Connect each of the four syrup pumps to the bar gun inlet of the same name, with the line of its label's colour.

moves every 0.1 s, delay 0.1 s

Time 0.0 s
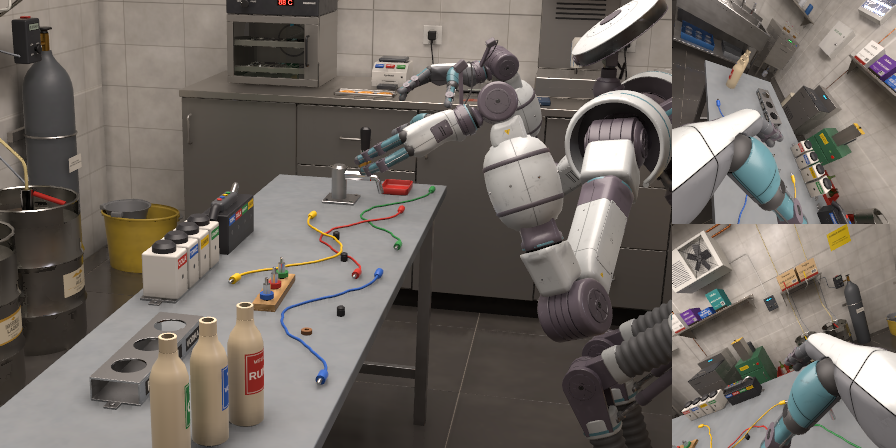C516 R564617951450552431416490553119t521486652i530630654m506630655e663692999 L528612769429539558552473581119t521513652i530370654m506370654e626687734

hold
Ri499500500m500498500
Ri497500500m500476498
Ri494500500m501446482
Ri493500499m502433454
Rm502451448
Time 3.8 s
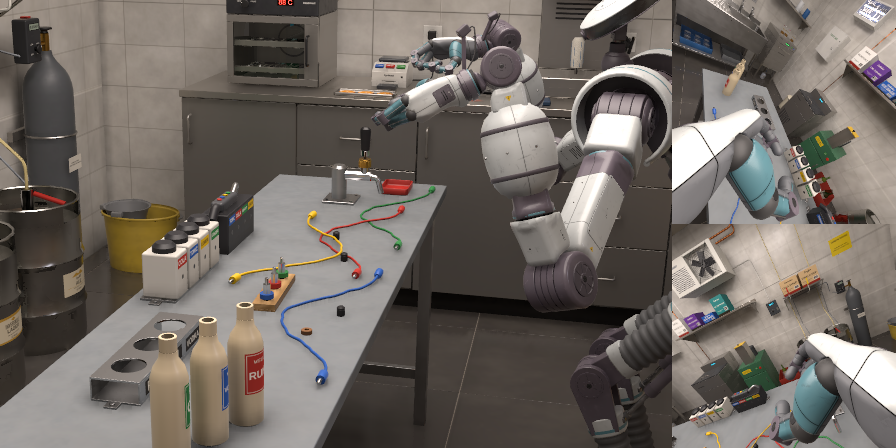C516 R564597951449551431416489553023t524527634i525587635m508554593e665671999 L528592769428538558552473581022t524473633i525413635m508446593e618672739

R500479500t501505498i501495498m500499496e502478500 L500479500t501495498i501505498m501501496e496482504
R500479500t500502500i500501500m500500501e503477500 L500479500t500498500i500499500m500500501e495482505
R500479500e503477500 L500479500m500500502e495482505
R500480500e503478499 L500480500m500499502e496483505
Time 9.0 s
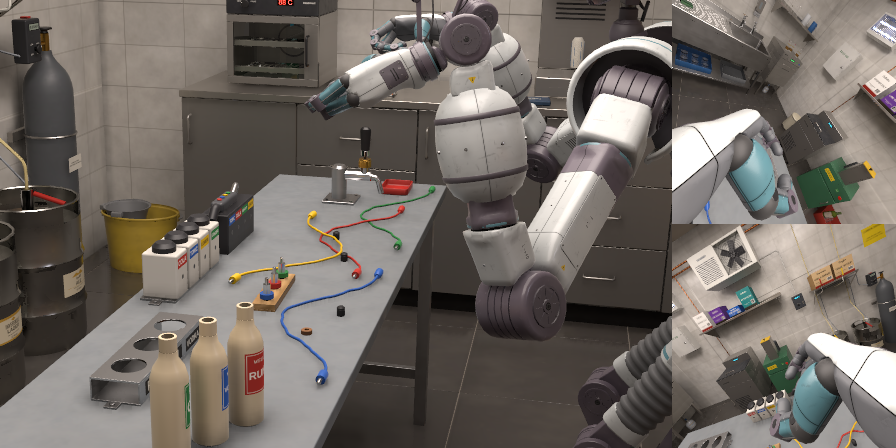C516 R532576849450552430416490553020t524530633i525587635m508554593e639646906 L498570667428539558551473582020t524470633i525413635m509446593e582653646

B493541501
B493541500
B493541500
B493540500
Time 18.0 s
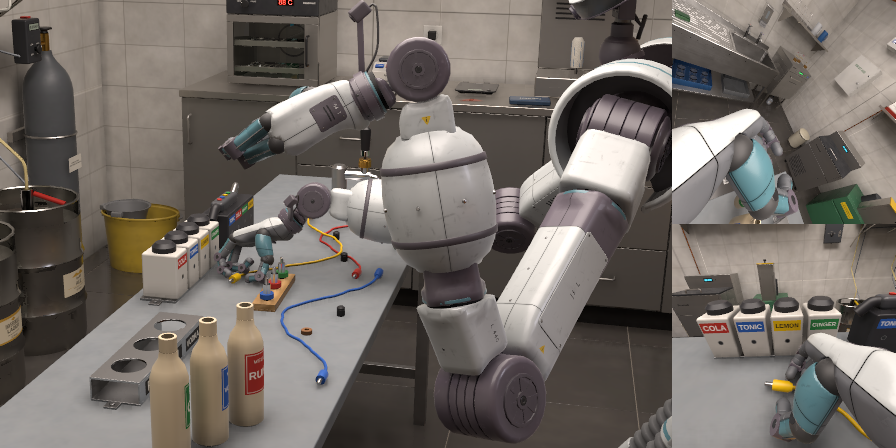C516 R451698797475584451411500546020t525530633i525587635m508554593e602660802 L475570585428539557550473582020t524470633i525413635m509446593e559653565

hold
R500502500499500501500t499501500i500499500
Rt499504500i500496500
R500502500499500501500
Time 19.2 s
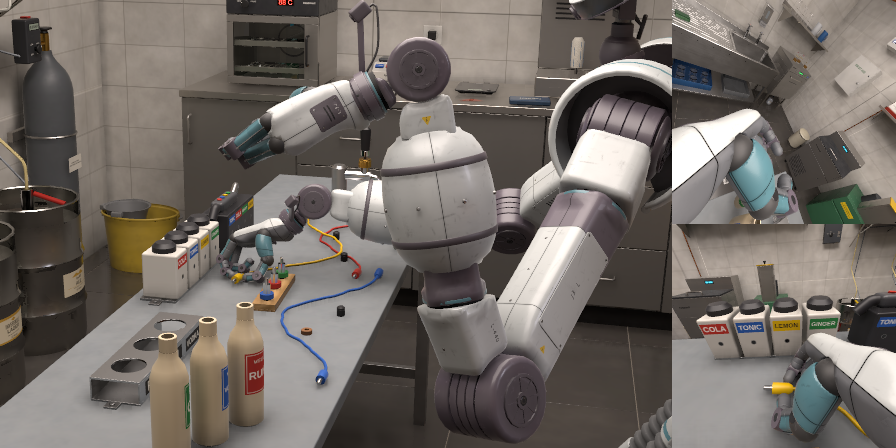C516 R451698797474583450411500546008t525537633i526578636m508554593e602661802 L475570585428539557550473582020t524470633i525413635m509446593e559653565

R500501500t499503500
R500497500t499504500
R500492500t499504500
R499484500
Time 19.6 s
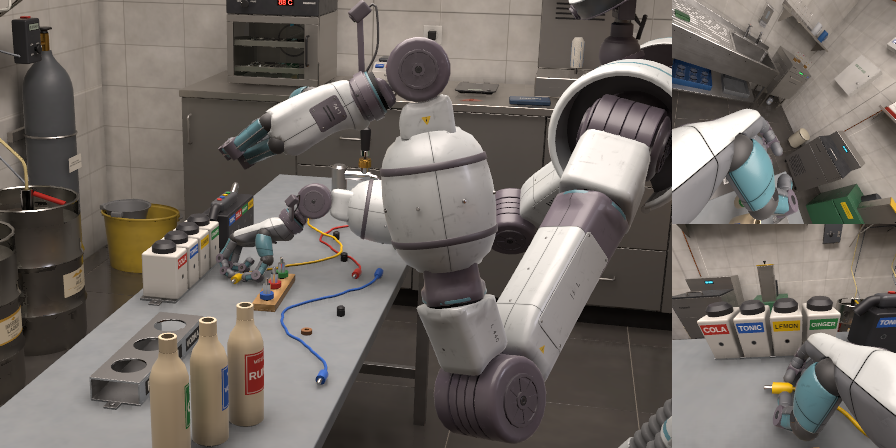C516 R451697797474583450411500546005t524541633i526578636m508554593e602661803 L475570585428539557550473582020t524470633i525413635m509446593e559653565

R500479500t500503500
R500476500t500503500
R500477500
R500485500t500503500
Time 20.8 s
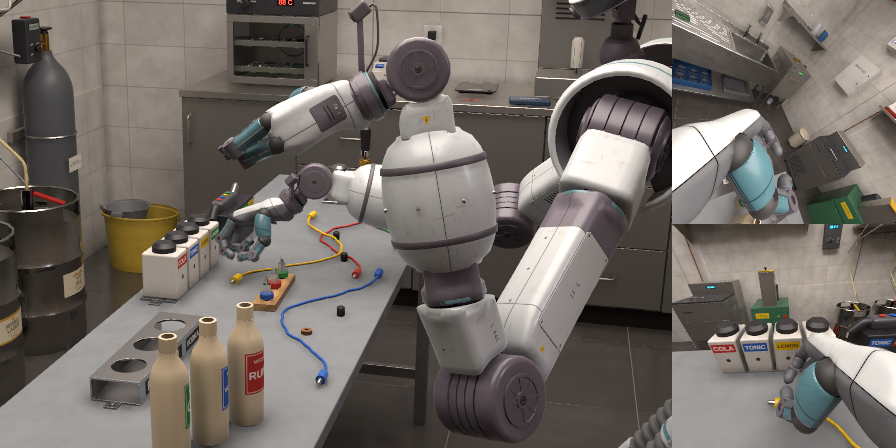C516 R451686797474583450411500546000t524552633i526577635m508554593e602658805 L475570585428539557550473582020t524470633i525413635m509446593e559653565

Rt499500500i500497500
Rt499499502i500497502m500500501
hold
Rt500493500i500498500
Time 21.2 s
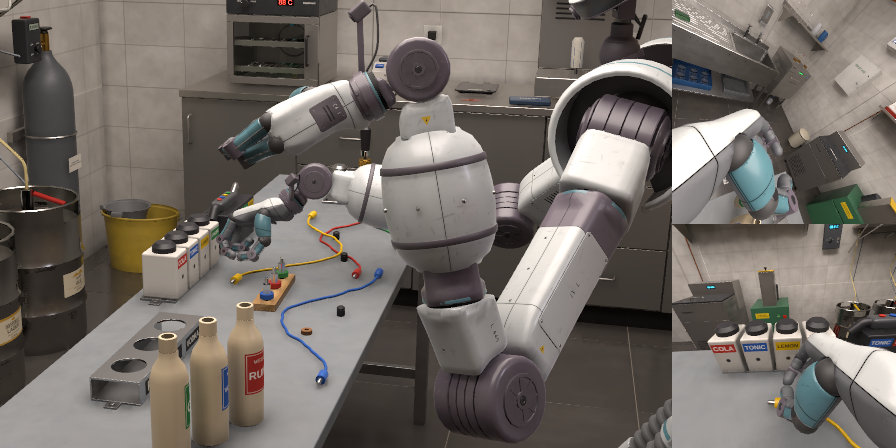C516 R451686797474583450411500546000t524551633i527572636m508554593e602658805 L475570585428539557550473582020t524470633i525413635m509446593e559653565

R505499506500499500500t500490500i499503500
R511499514t500487500i499507500
R516498521501498500500t500488500i499510500
R518498522501497499500t501488502i499511500e514495517
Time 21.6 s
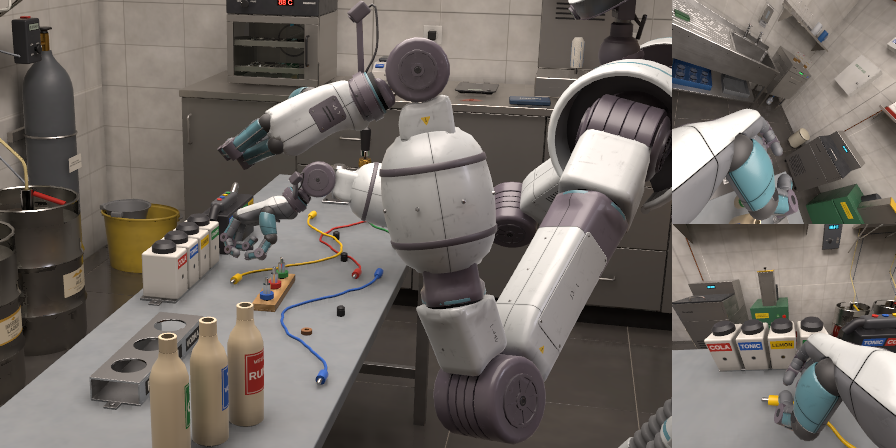C516 R455686802475583450410500544007t524539633i526578636m508554593e605658808 L475570585428539557550473582020t524470633i525413635m509446593e559653565

R516497522501497499500t500491500i499509499
R513498518
R508499510
hold
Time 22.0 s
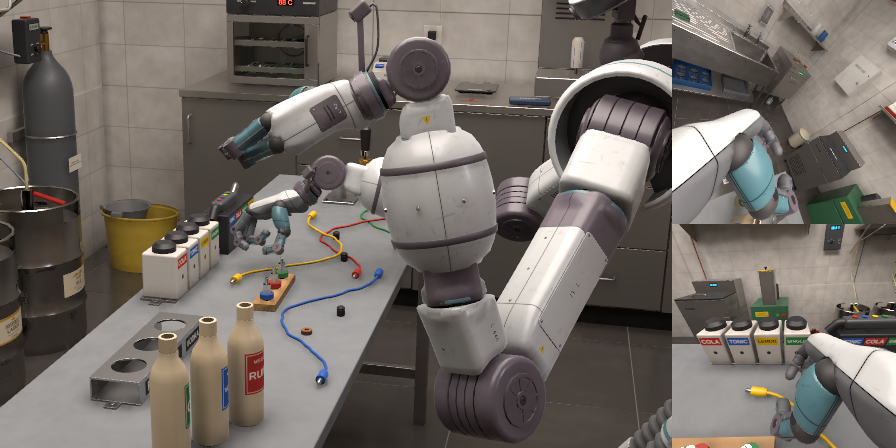C516 R460685809477584450409500542020t524530633i525587635m508554593e609657813 L475570585428539557550473582020t524470633i525413635m509446593e559653565

hold
hold
hold
R494505492
R488510484
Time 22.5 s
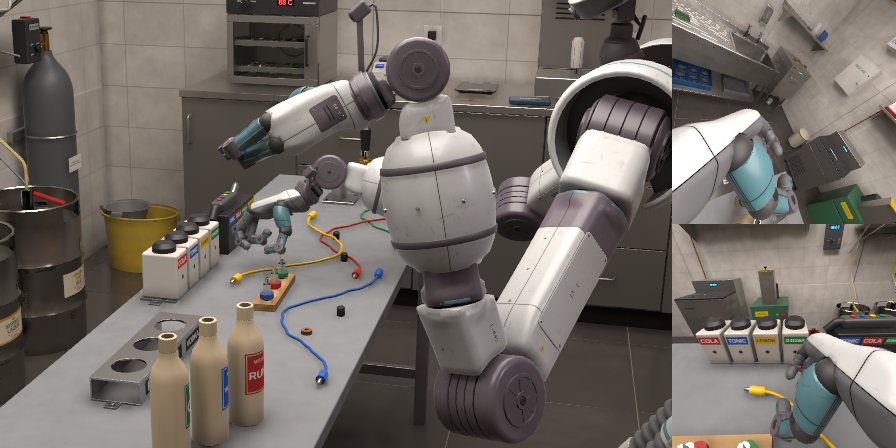C516 R460686809477584450409500542021t524530633i525587635m508554593e609657812 L475570585428539557550473582020t524470633i525413635m509446593e559653565

R485514478501499500500
R485513478
R487514481
R489513485
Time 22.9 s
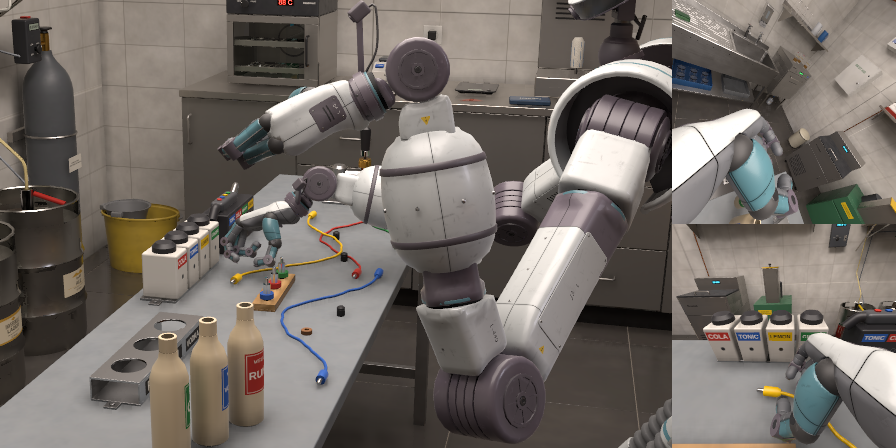C516 R454691799478584450409500541021t524530633i525587635m508554593e603658806 L475570584428539557550473582020t524470633i525413635m509446593e559653565

R493513490
R495513492
R498514495
R499513497
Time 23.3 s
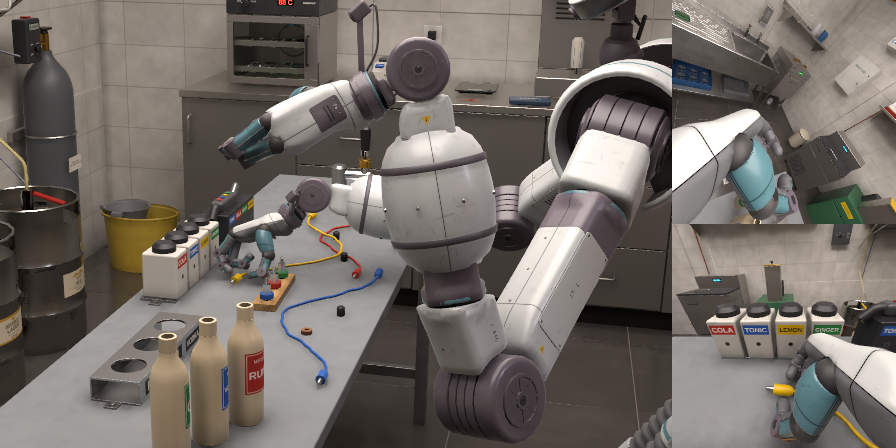C516 R451697796478584450409500541021t524530633i525587635m508554593e602660803 L475570585428539557550473582020t524470633i525413635m509446593e559653565

R500508499
hold
hold
hold
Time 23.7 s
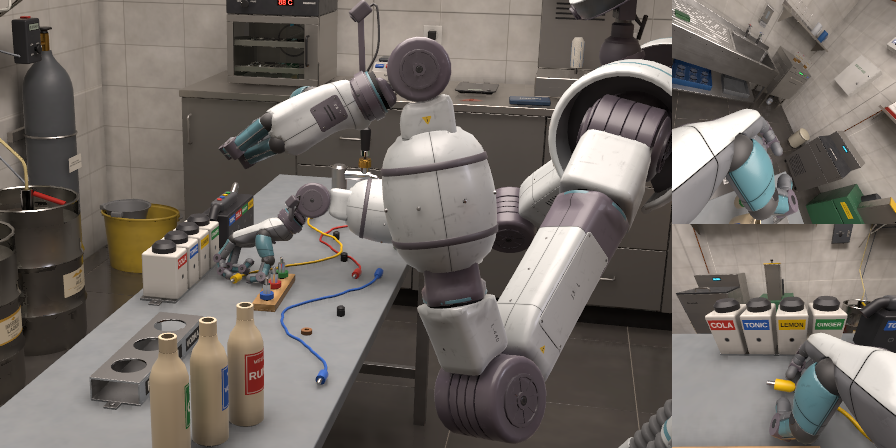C516 R452698796478584450409500541020t525530633i525587635m508554593e601660803 L475570585428539557550473582020t524470633i525413635m509446593e559653565

hold
R499502499499500501500t499501501i500499500
R499502499498500501500t499504501i500496501
R500502500498500501500
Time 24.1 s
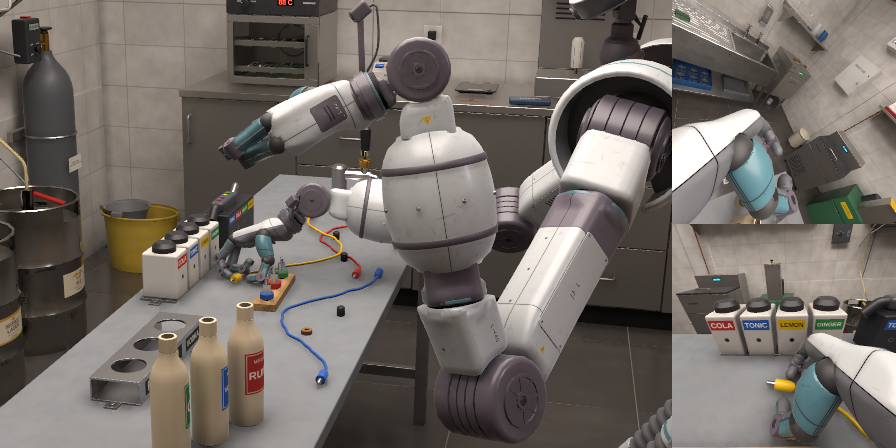C516 R451698796477583449409500541019t525531633i525586635m508554593e601660802 L475570585428539557550473582020t524470633i525413635m509446593e559653565

R500502500i501495500
Rt500502500i501495500
Ri501495500
Rt499502500i500495500
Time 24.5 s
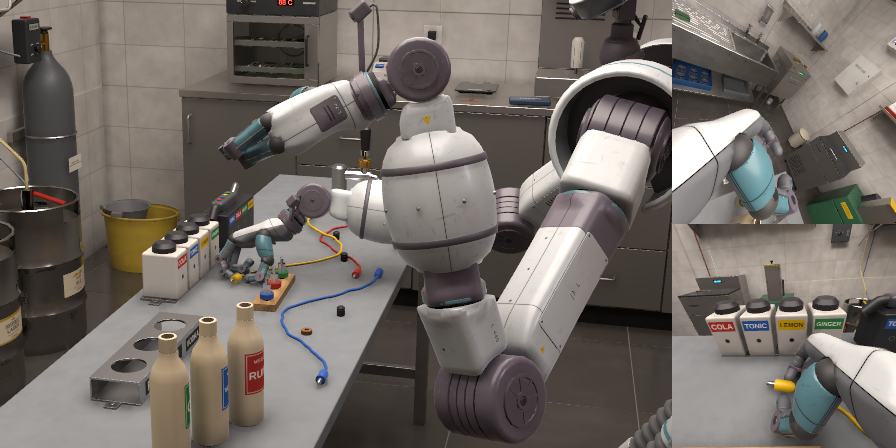C516 R451698796477583449409500541012t525534633i526580636m508554593e602660802 L475570585428539557550473582020t524470633i525413635m509446593e559653565

Rt499503500i499500500
Rt499503500i500501500
Rt499503500
Rt499503500
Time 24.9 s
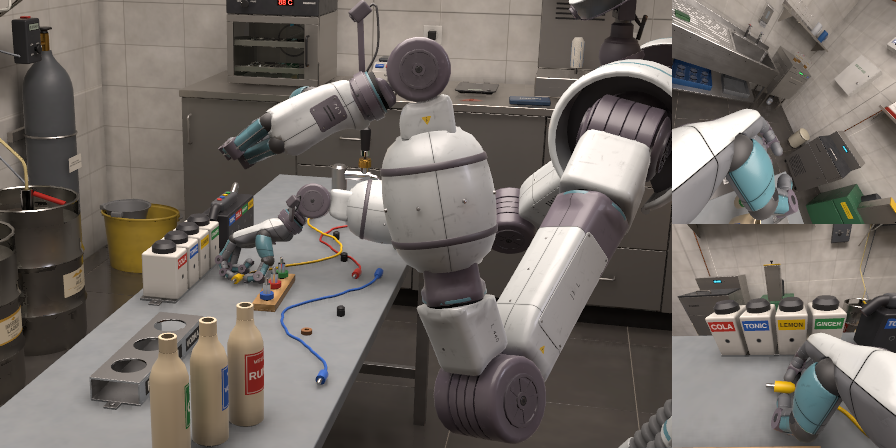C516 R451698796477583449409500541010t525537633i526579636m508554593e602660802 L475570585428539557550473582020t524470633i525413635m509446593e559653565

R500501500t499503500
R500497500t499503500
R500492500t499503500
R499484500t500503500
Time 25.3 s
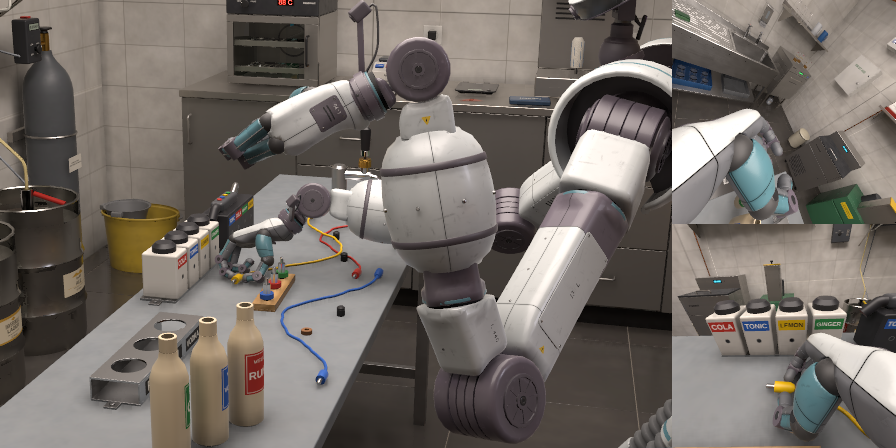C516 R451697796477583449409500541006t524540633i526580636m508554593e602660803 L475570585428539557550473582020t524470633i525413635m509446593e559653565

R500478500
R500475500t500502500
R500477500t500502500
R500486501t500502500
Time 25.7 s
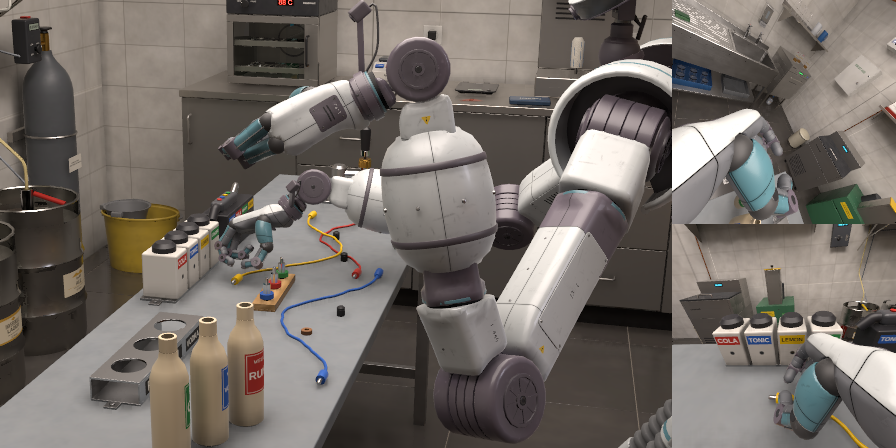C516 R451687795477583449409500541004t524543633i526580636m508554593e601658805 L475570585428539557550473582020t524470633i525413635m509446593e559653565

Rt500503500
hold
Rt500502500
Rt500502500
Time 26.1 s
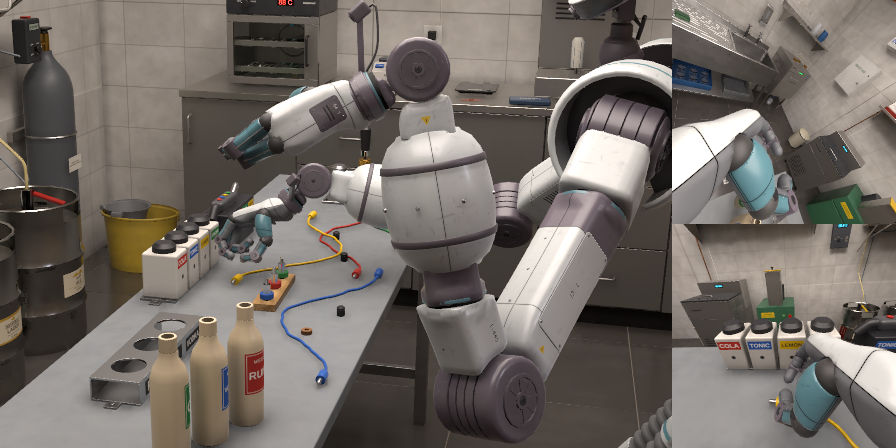C516 R451686796477583449409500541000t524546633i526580636m508554593e601658805 L475570585428539557550473582020t524470633i525413635m509446593e559653565

Rt500502500
Rt500502500
Rt500503500
hold
Rt500503500
Rt500503500
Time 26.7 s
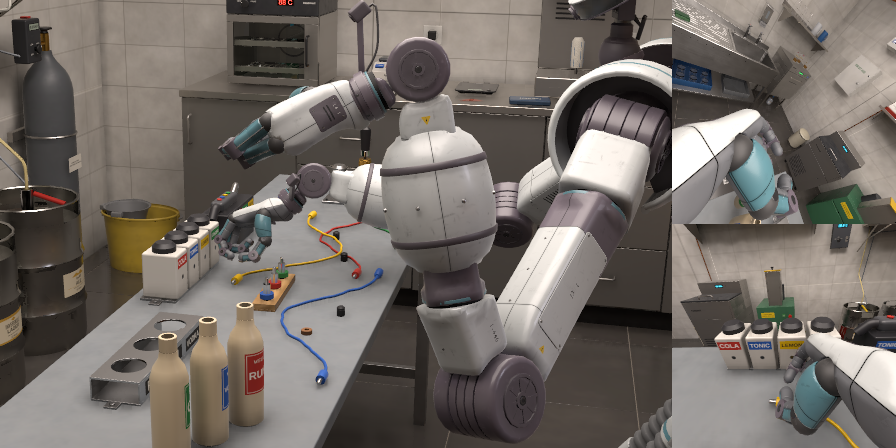C516 R451686796477583449409500541000t524549633i526580636m508554593e601658805 L475570585428539557550473582020t524470633i525413635m509446593e559653565

Rt500502498i500495498m500500499
Rt501509494i502487494m500500496
Rt499501500i500497500m500500501
Rt499499502i500498502m500500501
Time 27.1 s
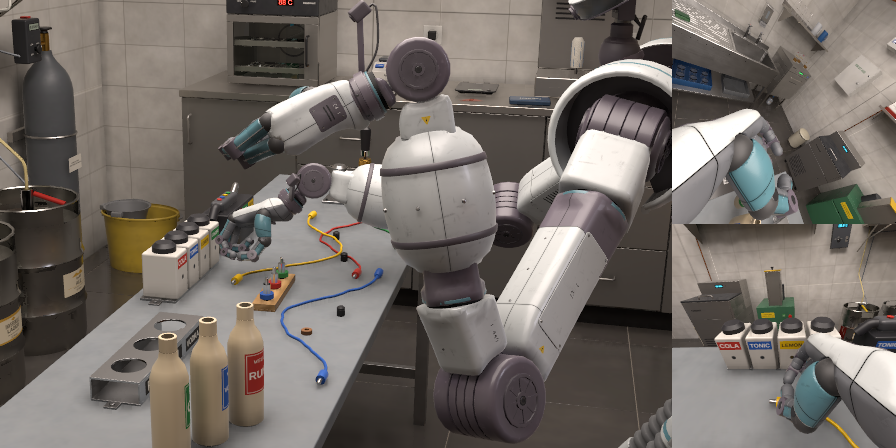C516 R451686796477583449409500541000t525555630i527572633m508554591e601658805 L475570585428539557550473582020t524470633i525413635m509446593e559653565

Ri500499503
R504500504500498500500t500488501i500501501
R512500512501494500500t500486500i499506500e507494512
R517500519502492499500t500484502i498510500
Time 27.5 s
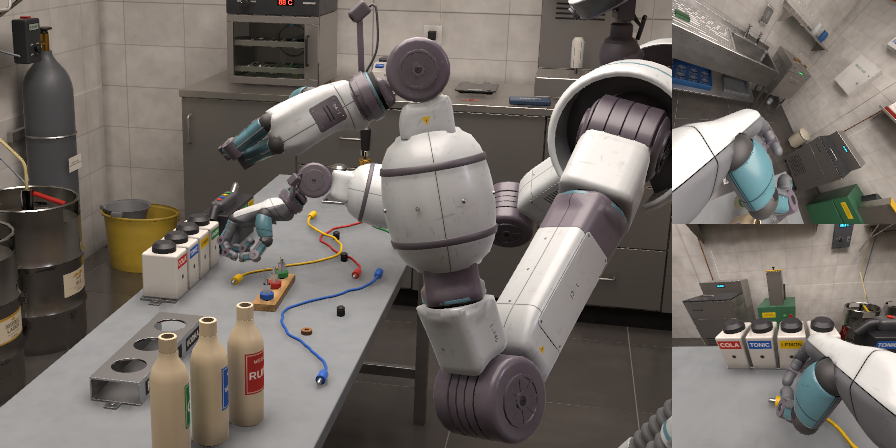C516 R453686798479583448407500537000t524544633i527574636m508554592e603657807 L475570584428539557550473582020t524470633i525413635m509446593e559653565

R518500520501491499500t500487502i498511500
R513501515500493499500t500490500i499509500
R506500507500496500500
hold
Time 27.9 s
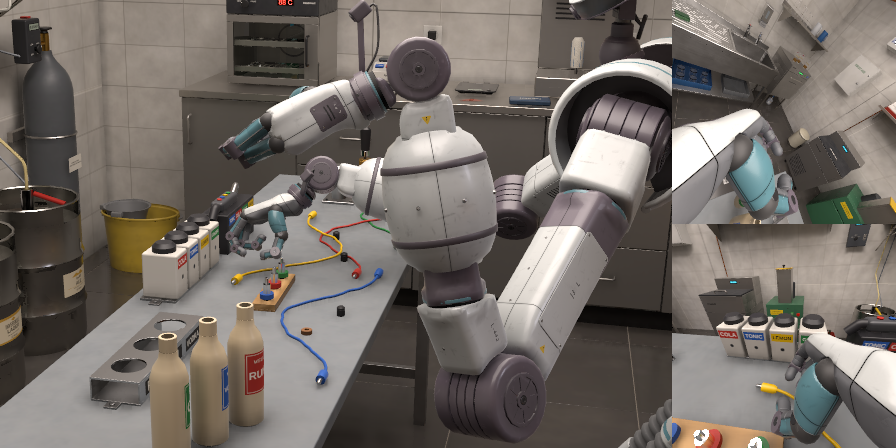C516 R459686804484584448404500528019t524531634i525586636m508554592e605655811 L475570585428539557550473582020t524470633i525413635m509446593e559653565

hold
R500500500
hold
hold
R492506493
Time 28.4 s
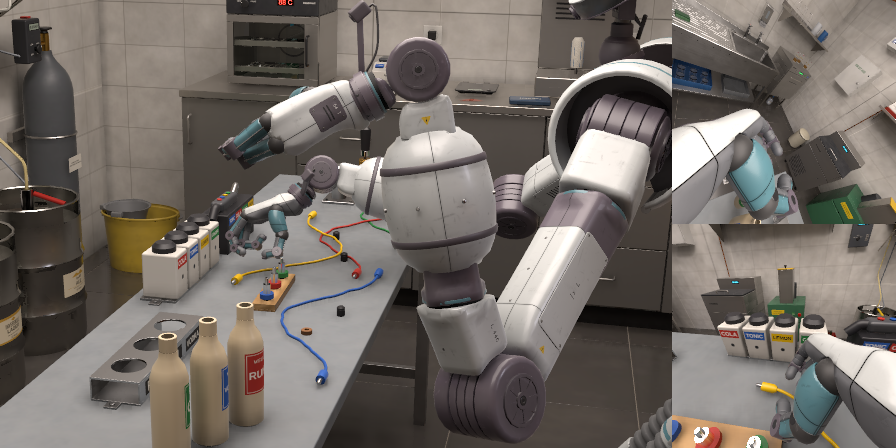C516 R459686804485584447404500528020t524530633i525587636m508554592e605655811 L475570585428539557550473582020t524470633i525413635m509446593e559653565

R485512486
R482516482
R484515484
R489515489
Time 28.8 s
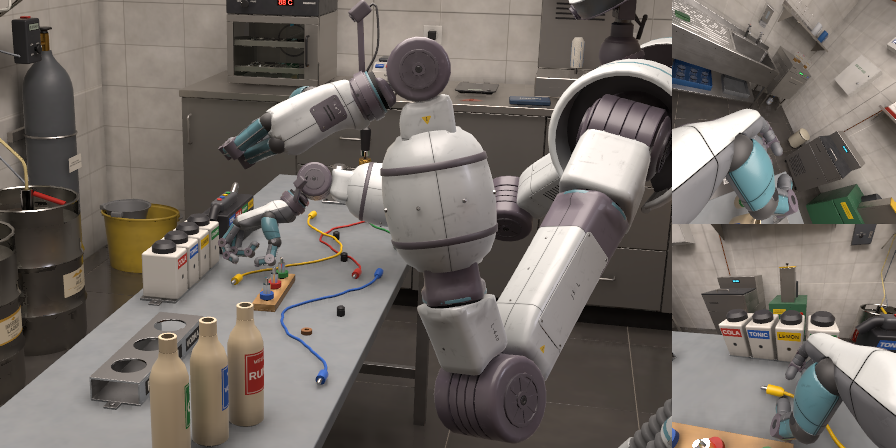C516 R453691798485584447404500528021t524530633i525587636m508554592e599655806 L475570584428539557550473582020t524470633i525413635m509446593e559653565

R494514493
R498514496
R499513497500499500500
R499509498
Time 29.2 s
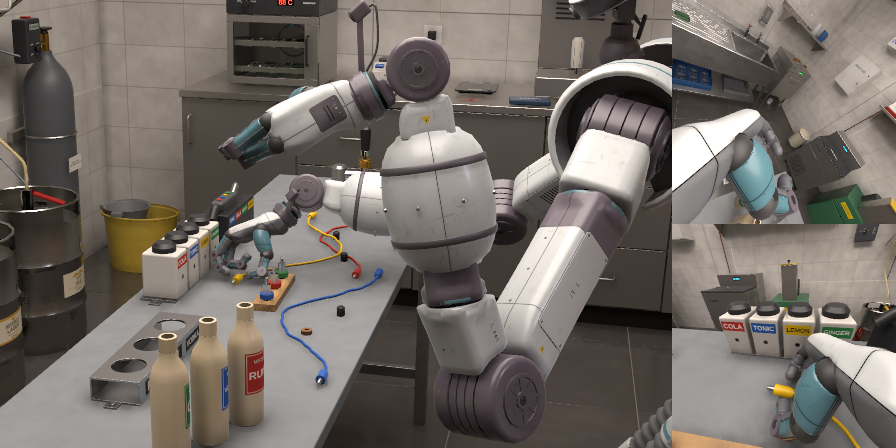C516 R451697795485584447404500528021t524530633i525587636m508554592e597656803 L475570585428539557550473582020t524470633i525413635m509446593e559653565

hold
hold
hold
hold
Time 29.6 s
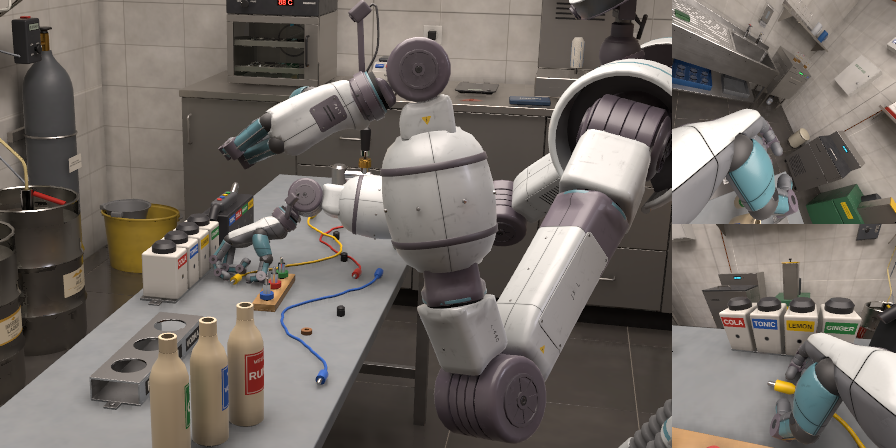C516 R451698795485584447404500527020t524530633i525587635m508554592e597656803 L475570585428539557550473582020t524470633i525413635m509446593e559653565

Rt500503500i500496500
R500502500499500501500t500505500i501495500
R500501500498500501500i501495500
Ri501495500
R500501501i500495500
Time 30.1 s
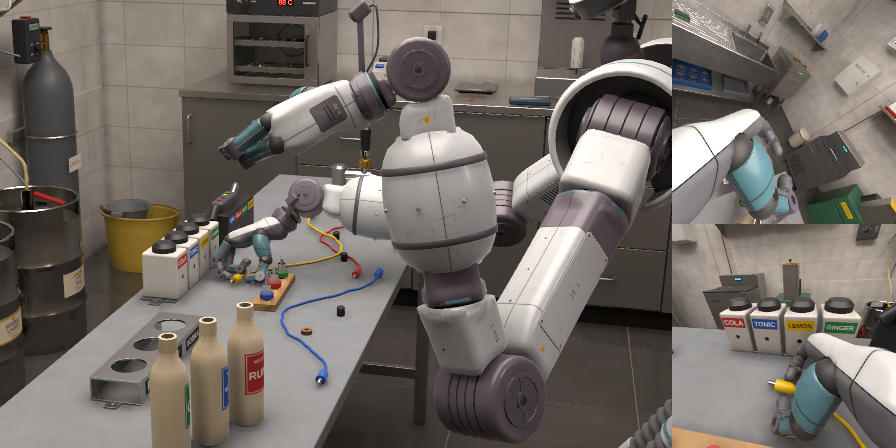C516 R451698795485583446404500527014t525534633i526582635m508554592e597657802 L475570585428539557550473582020t524470633i525413635m509446593e559653565

Rt499501500i500495500
Rt499502500i500495500
Rt499503500i500495500
Rt500504500i501495500
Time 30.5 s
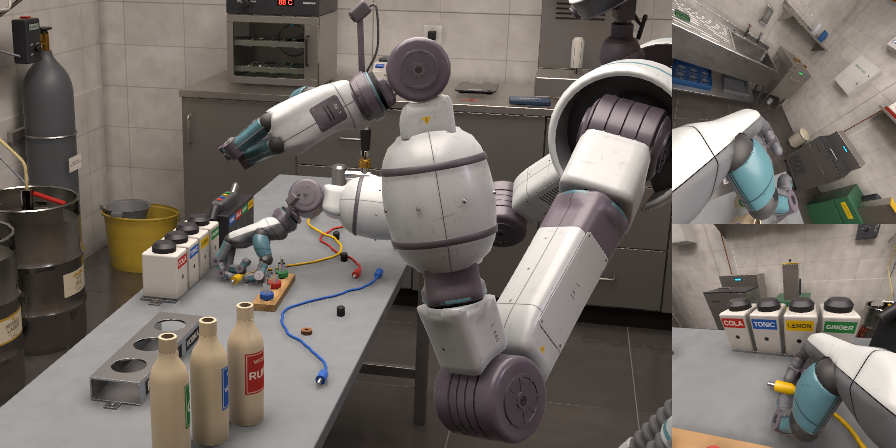C516 R451698795485583446404500527009t525536633i526576636m508554592e597657802 L475570584428539557550473582020t524470633i525413635m509446593e559653565

Ri500500499
Rt500504500
Rt500503499i501495498
Rt500510495i502486494m500500497
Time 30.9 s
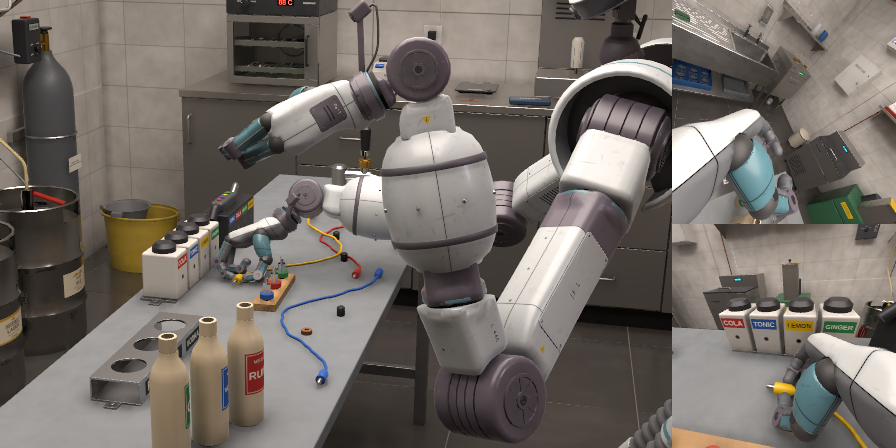C516 R451698795485583446404500527005t525539633i527575635m508554592e597657802 L475570585428539557550473582020t524470633i525413635m509446593e559653565

Rt501517491i504480490m500500496
Rt502519491i504481490
Rt501515494i503485493m500500496
R500496500t501511496i502489495m500500496
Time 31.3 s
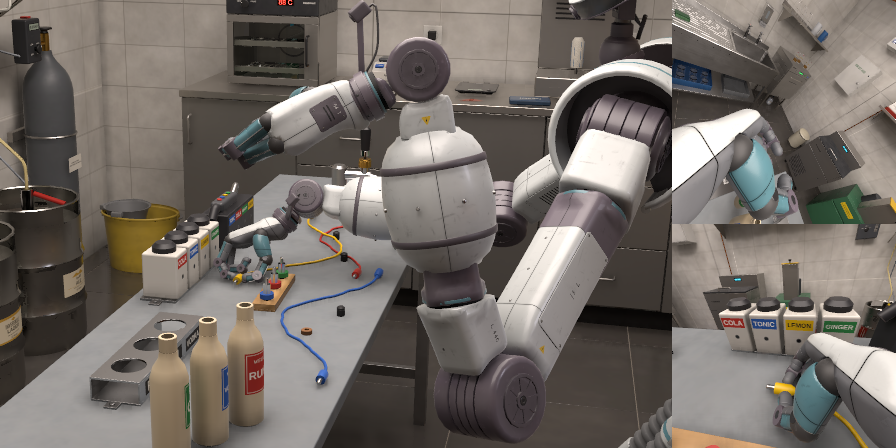C516 R451698795485583446404500527002t525540632i527571634m509554589e597657802 L475570585428539557550473582020t524470633i525413635m509446593e559653565

R500491500t501509497i502491496m500500496
R500484500t501509496m500500496
R500478499m500500496
R500476499
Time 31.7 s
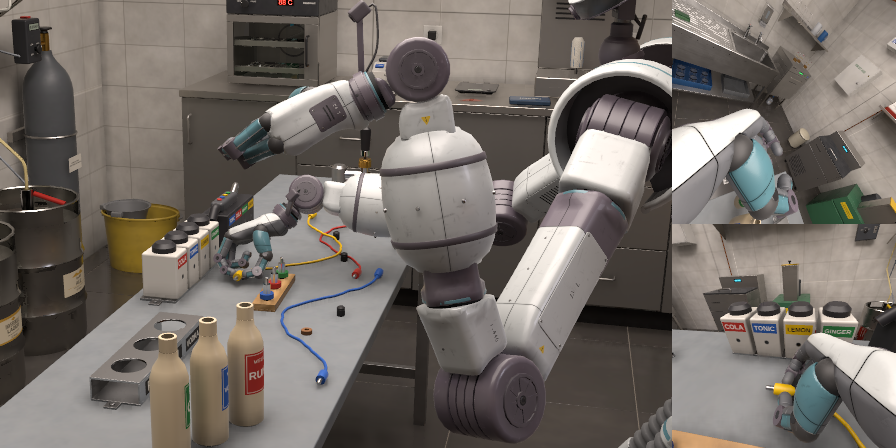C516 R451694795484583446404500527003t524540633i528571635m509554583e598656804 L475570585428539557550473582020t524470633i525413635m509446593e559653565

R500477500m500500497
R500486500
R500494500m500501498
hold
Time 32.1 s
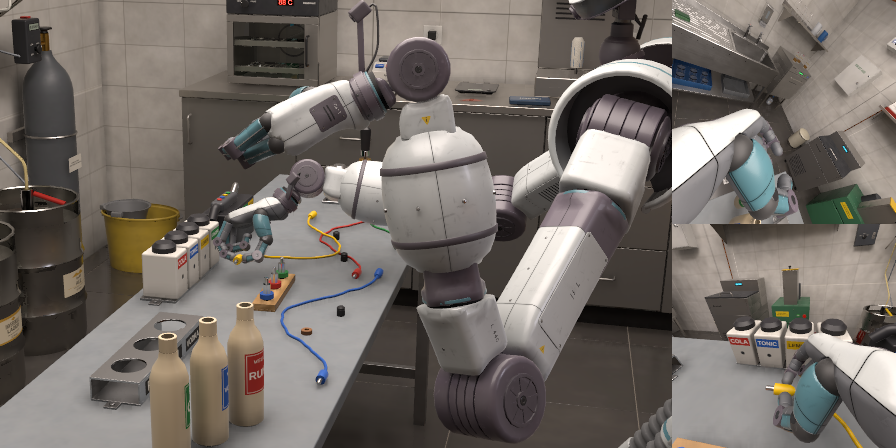C516 R451686795485583446404500527003t524540633i528571635m509555580e597654805 L475570585428539557550473582020t524470633i525413635m509446593e559653565

hold
hold
R499490501499506499500e504499505
R499480501499512498500
R500472501498516498500t502510495i501490494
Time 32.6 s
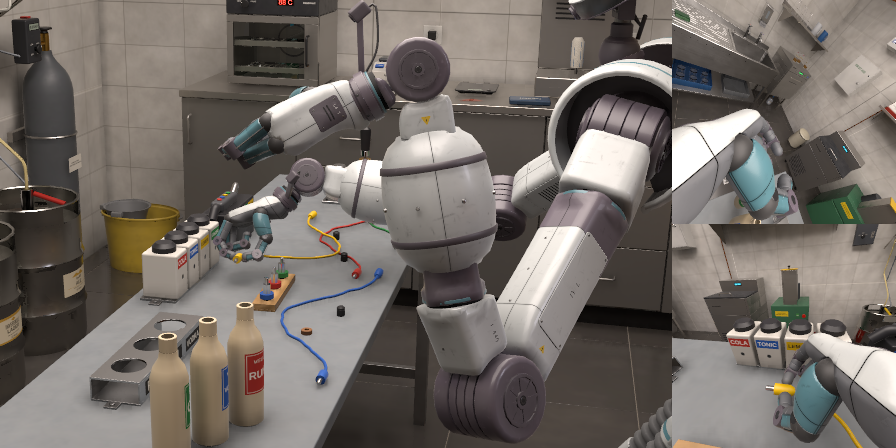C516 R451683795482582446406501533003t524540633i528571635m509555579e598654807 L475570585428539557550473582020t524470633i525413635m509446593e559653565

R500471500498517498500t502512494i502488493
R500471501498518498500t502515493i502486492
R499473501498518498500t502517492i502484491
R498477501498519497500t503519491i503482490
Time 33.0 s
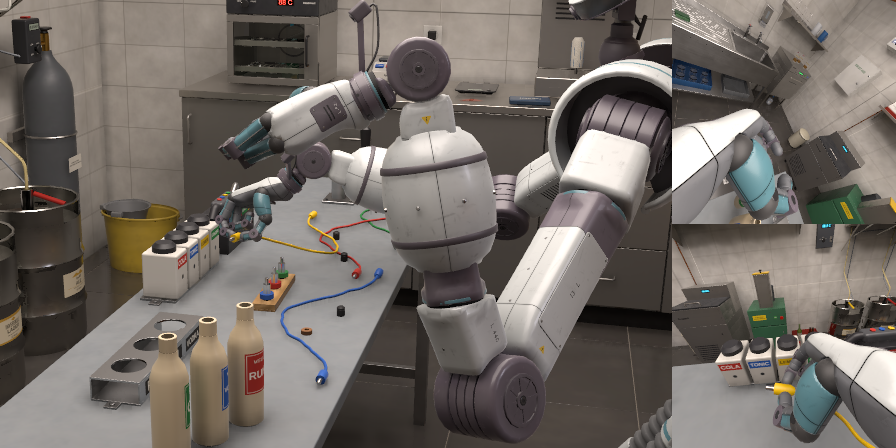C516 R450671796471581450417505556003t524540633i528571635m509555579e599655807 L475570585428539557550473582020t524470633i525413635m509446593e559653565

R498481501498519497500t503521489i501481488
R499485500498518497500t505521489i497483489
R499490500498518497500
R499493500498519497500e491500490
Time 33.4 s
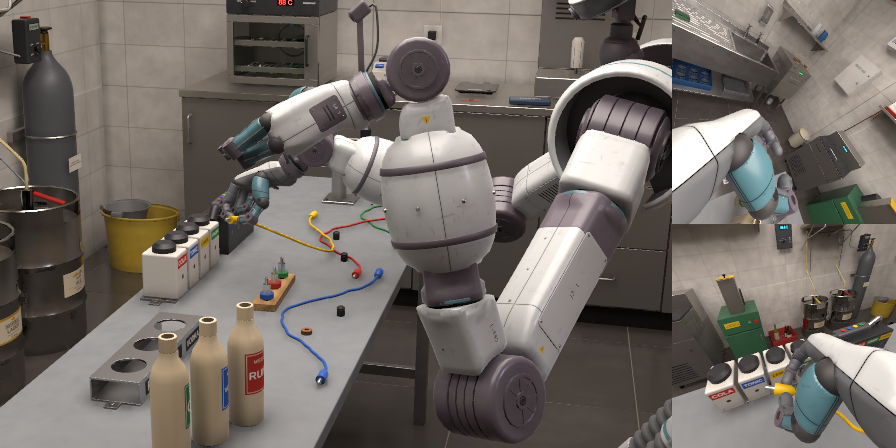C516 R449663797462581456436510576003t523540633i528570635m509555579e596655803 L475570585428539557550473582020t524470633i525413635m509446593e559653565

R499495500498519497500e490499490
R498496500498518497500
R498499499498518497500
R498501500498519497500
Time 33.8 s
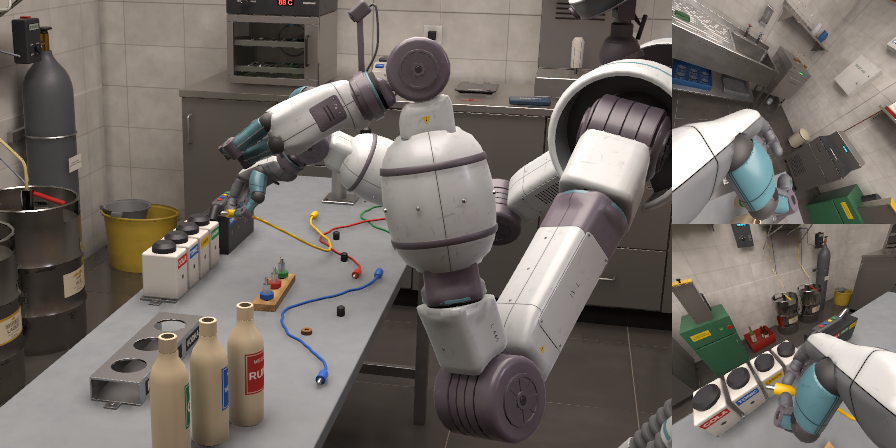C516 R448661798453581465459515590003t523540633i527570635m509555579e592655798 L475570585428539557550473582020t524470633i525413635m509446593e559653565

R498502499498519497500
R498504499498518497500
R498505499498518496500
R498508500498519496500e483495484
